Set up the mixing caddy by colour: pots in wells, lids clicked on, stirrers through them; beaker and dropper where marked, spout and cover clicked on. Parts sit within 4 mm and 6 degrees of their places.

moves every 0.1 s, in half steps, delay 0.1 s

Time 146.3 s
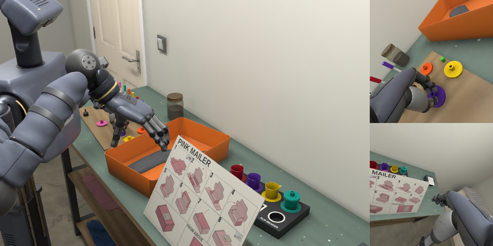C526 R469615459500600500600500499096t515488623i521606624m504606625r487607622l472604602e406610402 L418716673500600500402500480007t515464625i524443626m506441625r490460566l479461559e349671606

Li499505498r500500497l501500497
L500496500r500500497l501500497
L500476500i499506498r500500497
L503452499500502500500t500488496r500500497l500500498
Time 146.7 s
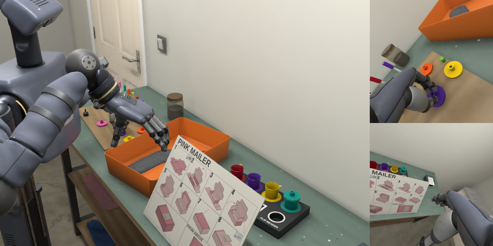C526 R469615459500600500600500499096t515488623i521606624m504606625r487607622l472604602e406610402 L418715673500600500402500480006t515463625i524443625m507441625r490460562l479461556e349671606

L517428492500504500500r500500497l500500498
L531416483500506500500t501487496l500500498
L549420471500506500500m499507498r500499498l500499498
L566432463500506500500e517496538
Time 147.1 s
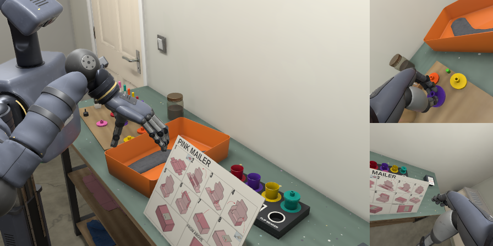C526 R469615459500600500600500499096t515488623i521606624m504606625r487607622l472604602e406610402 L423699670500600500401500483006t515463625i524443625m507441625r491460558l479461553e347667611

L578448455500508500500i498506498m500507497r499499499e530506541
L585462449500508500500t500487495i498507497r499499499l500499499e538510544
L588474446498508499500t500486495m500507496e544514545
L589482445498508499500r500499499l500499499e553516544
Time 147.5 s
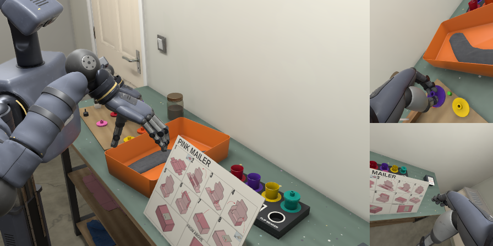C526 R469615459500600500600500499096t515488623i521606624m504606625r487607622l472604602e406610402 L440689660500600500401500489006t515464625i523443625m507441626r490459557l479459552e352668620

L588488442500508500500r500499499l500499499
L589494440500508500500t501485495
L589498440500508500500m500508497r500498499
L587498439500510500500
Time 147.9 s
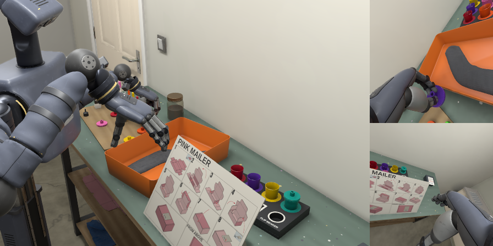C526 R469615459500600500600500499096t515488623i521606624m504606625r487607622l472604602e406610402 L460687647500600500400500495006t515463624i523443625m506441625r490458556l478458551e365671629

L586498437499510497500
L584500436499508497500
L582500435500508500500
L583498433500510500500e592508518
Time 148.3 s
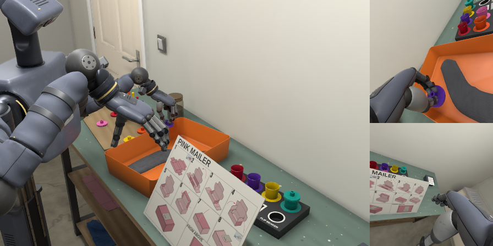C526 R469615459500600500600500499096t515488623i521606624m504606625r487607622l472604602e406610402 L479687634500600500400500502006t515463624i523443625m507441625r490457556l478458551e381674637

L583500433499510497500e594508510
L582500431499508497500
L578500429500508500500
L578498429500508500500
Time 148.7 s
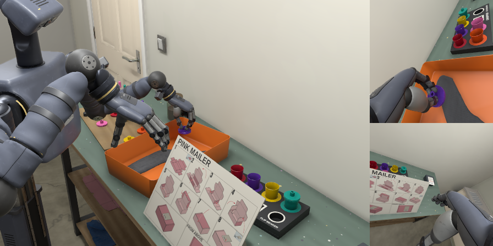C526 R469615459500600500600500499096t515488623i521606624m504606625r487607622l472604602e406610402 L497687619500600500400500509006t515463624i523443625m507441625r490457556l478458551e402675641

L578498429499508497500
L577500426499510497500
L576500424498510499500
L576498424498508499500e587504450
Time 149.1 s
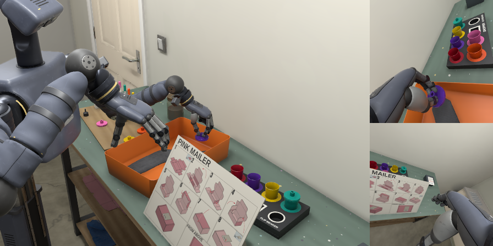C526 R469615459500600500600500499096t515488623i521606624m504606625r487607622l472604602e406610402 L514687603500600501401500515006t515463624i523443625m507441625r490457556l478458551e423674639

L574500423498508499500
L571500420498510499500
L571502420499510497500
L570502417499508497500
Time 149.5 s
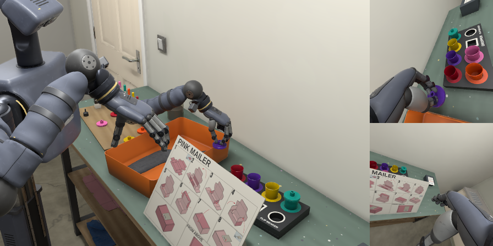C526 R469615459500600500600500499096t515488623i521606624m504606625r487607622l472604602e406610402 L530687586499600500402499522006t515463624i523443625m507441625r490457556l478458551e442674627

L569506416498508499500
L569508416498508499500
L566514417498508499500
L561518419498506499500
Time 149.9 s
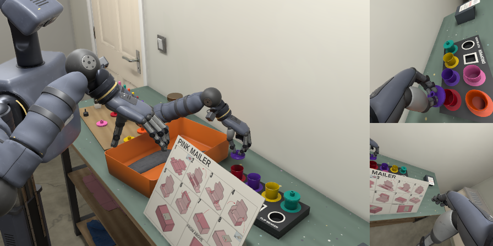C526 R469615459500600500600500499096t515488623i521606624m504606625r487607622l472604602e406610402 L545688569499600500404499527006t515463624i523443625m507441625r490457556l478458551e456671613

L551524431499506497500
L539530445499506497500
L524534465
L511530479498502499500
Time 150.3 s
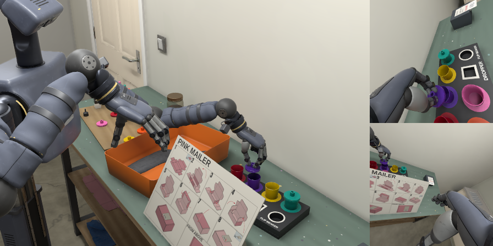C526 R469615458500600500600500499096t515488623i521606624m504606625r487607622l472604602e406610402 L556693556500600501405500531006t515463624i523443625m507441625r490457556l478458551e465667600

L503518493
hold
hold
hold
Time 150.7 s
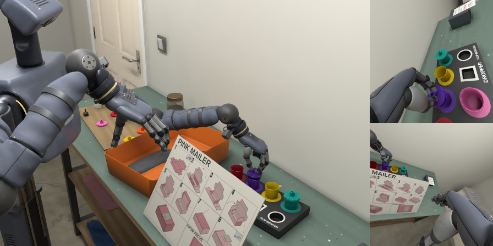C526 R469615459500600500600500499096t515488623i521606624m504606625r487607622l472604602e406610402 L557696554500600500405500532006t515463624i523443625m507441625r490457556l478458551e465667597

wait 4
Lt500485495
hold
hold
L497506501503500499500t501480493i499509497m499511495
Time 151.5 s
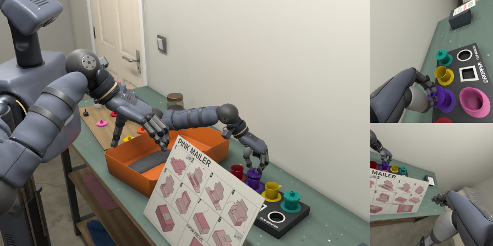C526 R469615458500600500600500499096t515488623i521606624m504606625r487607622l472604602e406610402 L557697554500600500405500532006t515463624i523443625m507441625r490457556l478458551e465667597

L496510500505500498500t501479492
L496514500m499512494
L498514499i498509496
L500514500
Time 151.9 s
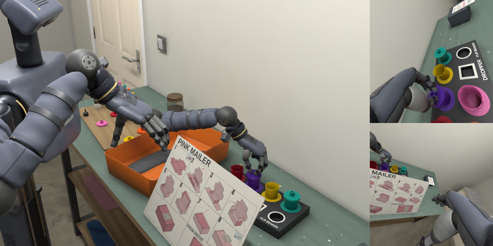C526 R469615458500600500600500499096t515488623i521606624m504606625r487607622l472604602e406610402 L556699554501600502405500532005t515463624i525444625m506441625r490457556l478458551e464668597

L500514500
R500500500 L500520500
L500524500
L499528502
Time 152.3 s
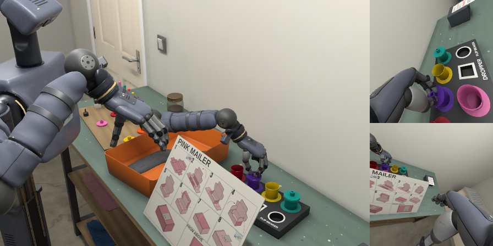C526 R469615458500600500600500499096t515488623i521606624m504606625r487607622l472604602e406610402 L556701554502600502405501532005t515463624i525444624m506442625r490457556l478458551e463669597

L499530502t503478491i497509497m500511495
L499538502
L499544502
hold
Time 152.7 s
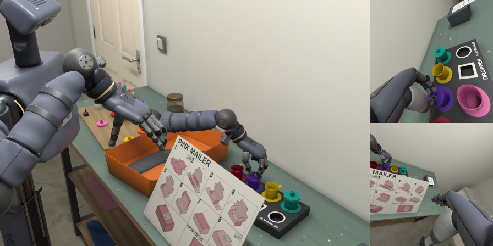C526 R468614459501600500600499499096t515488623i521606624m504606625r487607622l472604602e406610402 L556701554503600502405502532005t515462624i524443625m507441625r490457556l478458551e463669597

hold
hold
L499544502
hold
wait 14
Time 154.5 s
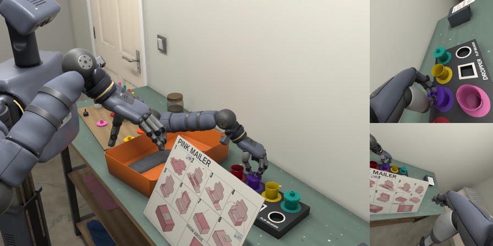C526 R468614459501600500600499499096t515488623i521606624m504606625r487607622l472604602e406610402 L556701554503600501405502532005t514462624i524443625m507440626r490457556l478458551e463669597

hold
hold
hold
hold
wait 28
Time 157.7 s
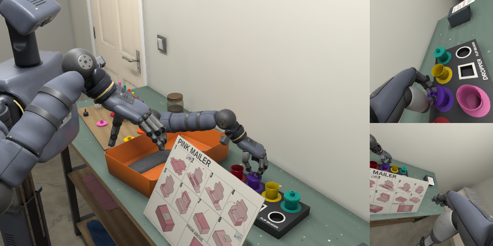C526 R468614459501600500600499499096t515488623i521606624m504606625r487607622l472604602e406610402 L556701554503600501405502532005t514462624i524443625m507440626r490457556l478458551e463669597

hold
L499522502t503481493i498509497m499511496
L499504502t501491497i499504498m499505498
L502502501t500501500i500499500m500499500
L499500502t500502500i500498500m500498500
Lt500502500i500497500m501496500
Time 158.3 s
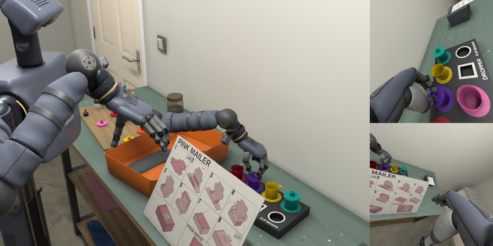C526 R470615458500600500600500499096t515488623i521606624m504606625r487607622l472604602e406610402 L557701554501600502405501532006t514463624i524443625m506440626r490457556l478458551e464669597

Lt500503500i500496500m500496500
Lt500509500i500491500m500491500r500501502l500501501
R502502501 L502500501t501509500i500491500r500502506l501502505
L499478502i500494500m500497500r500502504l500502504
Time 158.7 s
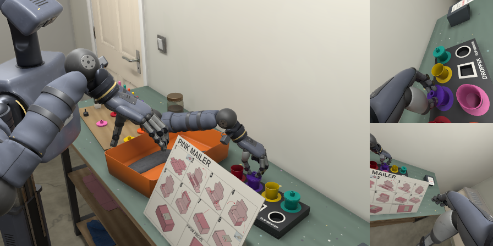C526 R469615458500600500600500499096t515488623i521606624m504606625r487607622l472604602e406610402 L556701554501600502405500532016t514467624i524437625m507435626r490457556l478458551e463669597

L498454506i500498500r500503504l500500505
L483450534500496500500r500502504l500501504
L465462566500490500500l501501504
L453480589500488500500
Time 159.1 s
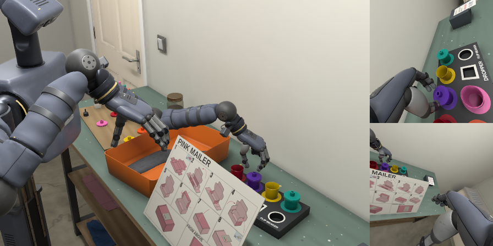C526 R469615458500600500600500499096t515488623i521606624m504606625r487607622l472604602e406610402 L555693557501600502405501531027t515474624i524432625m507431626r490460562l478460557e464668600

L449492598500486500500r500500502
L447500599499486502500l500500501
L444500596499486502500r500499501
L443500593500486500500r500499501
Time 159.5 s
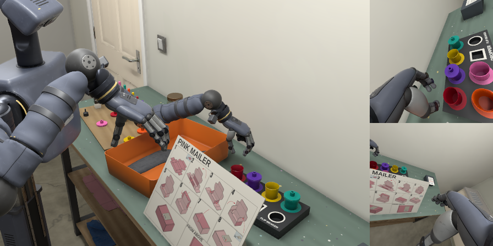C526 R469615459500600500600500499096t515488623i521606624m504606625r487607622l472604602e406610402 L544690577501600502402501521027t515474624i524432625m507432626r490461565l479461559e454672615

L441502592500484500500
L438502593499484502500
L436500592499484502500
L435500590501484503500
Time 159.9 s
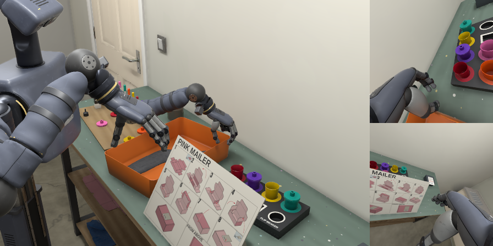C526 R469615459500600500600500499096t515488623i521606624m504606625r487607622l472604602e406610402 L531690598501600501400501509027t515474624i524432625m507432626r490460566l478461560e439674630

L433500586501482503500
L431500586500482500500
L429502585500482500500e415502525
L427502584499484502500e416504514
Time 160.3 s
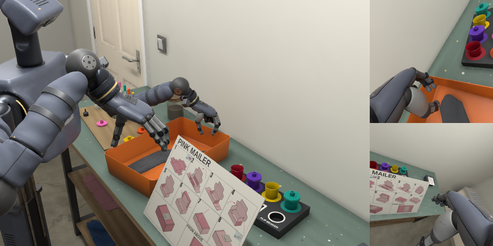C526 R469615459500600500600500499096t515488623i521606624m504606625r487607622l472604602e406610402 L516690617501600501400501496027t515474624i524432625m507432626r490460566l478461560e421673640

L424502581499484502500
L423502578502482501500
L421502577501482503500
L421502577499482502500
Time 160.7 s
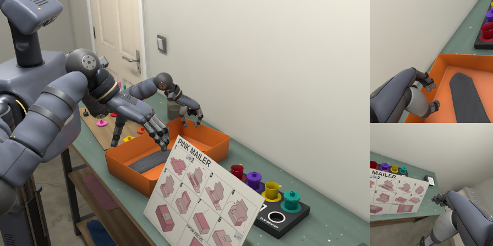C526 R469615459500600500600500499096t515488623i521606624m504606625r487607622l472604602e406610402 L500690635501600501401501483027t515474624i524432625m507432626r490460566l478461560e402673642

L420502575500484500500
L417502573500484500500
L415500570499484502500
L414500570499484502500
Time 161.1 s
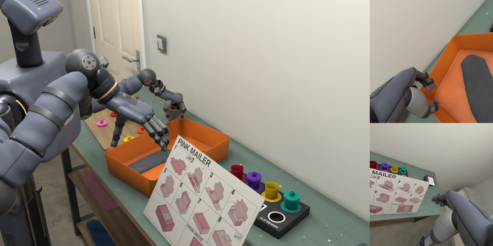C526 R469615459500600500600500499096t515488623i521606624m504606625r487607622l472604602e406610402 L482690651501600501404501471027t515474624i524432625m507432626r490460566l479461560e385673639

L413502567502484501500
L411504566502484501500
L410508562499484502500
L415526557499486502500
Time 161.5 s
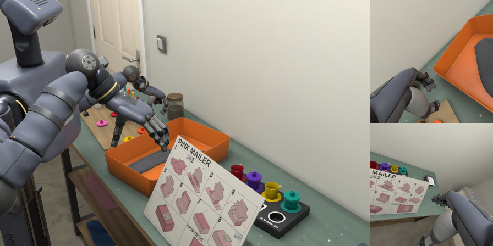C526 R469615459500600500600500499096t515488623i521606624m504606625r487607622l472604602e406610402 L462690666500600501409501459027t515474624i524432625m507432626r490460566l478461560e370672633

L424544550500488500500
L445560537500488500500
L469566522500490500500
L488558508500494500500
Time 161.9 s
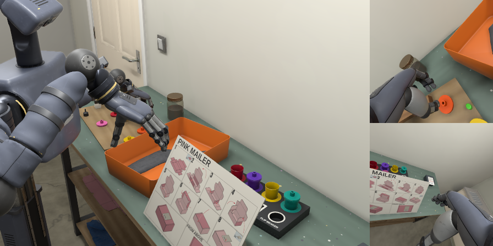C526 R469615459500600500600500499096t515488623i521606624m504606625r487607622l472604602e406610402 L446699677500600500413500450027t515474624i524432625m507432626r490460566l478461560e360671625

L497542501
L500522500
hold
hold
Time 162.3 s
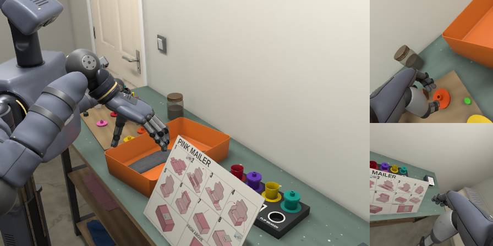C526 R469615459500600500600500499096t515488623i521606624m504606625r487607622l472604602e406610402 L445708678500600500414500448027t515474624i524432625m507432626r490460566l478461560e360674620

hold
L501512498
L501522498
L500526500
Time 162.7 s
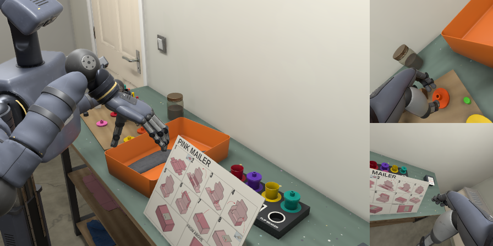C526 R469615459500600500600500499096t515488623i521606624m504606625r487607622l472604602e406610402 L445710678500600500414500448027t515474624i524432625m507432626r490460566l479461560e360674620

L500526500t500497500i500504500m500505499
L500522500t500496500m500506499
L500514500i500505500m500506500
L500508500t500497500i500505500m500504500
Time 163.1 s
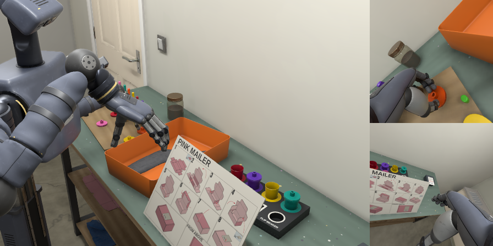C526 R469615459500600500600500499096t515488623i521606624m504606625r487607622l472604602e406610402 L445715678500600500414500448020t515471624i524435625m507436625r490460566l478461560e361675618

Lt500497500i500505500m500504500
Lt500497500i500505500m500505500
Lt500497500i500505500m500505500
Lt500497500i500505500m500505500
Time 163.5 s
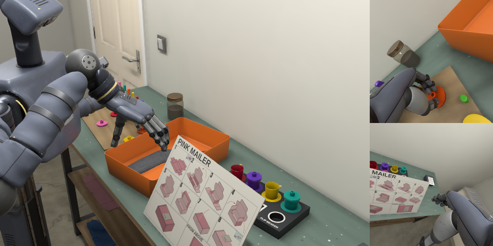C526 R469615459500600500600500499096t515488623i521606624m504606625r487607622l472604602e406610402 L445716678500600500414500448012t515468624i524441625m507441625r490460566l478461560e361675618

Lt500501500i500505500m499500500
Li499505500
Li499506500
Lt501493499i499502499m500504499
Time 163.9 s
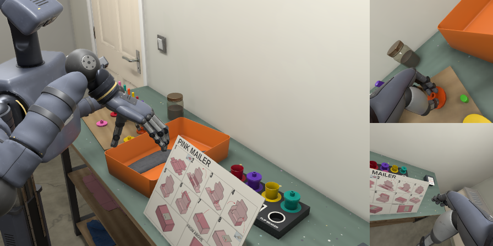C526 R469615459500600500600500499096t515488623i521606624m504606625r487607622l472604602e406610402 L445716678500600500414500448010t515469624i524446626m506442625r490460566l478461560e361675618

Lt501488497i499501498m500506498r500500497l501500497
hold
Lt501489497i499504498m500505498
Li499506498r500500497l501499497
